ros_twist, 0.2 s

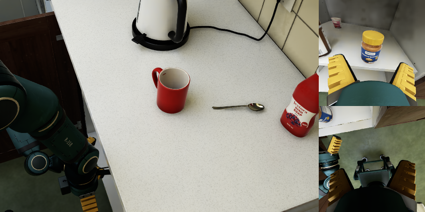R 464 -25 231, 0 0 -100, 0 -100 0, 87. L 549 171 88, 97 -3 -25, -3 -100 0, 87. Camera 414 -500 1143, 29 59 -76, 93 -36 7

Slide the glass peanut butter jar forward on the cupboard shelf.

finished: true
